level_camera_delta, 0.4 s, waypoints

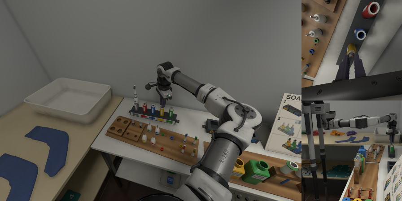R 70 502 554, 1 100 1, -35 -1 94, 12. Base. Camera 1426, 0 65 76, 100 0 0

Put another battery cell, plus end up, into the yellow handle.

R500511500501500500488 B499500500
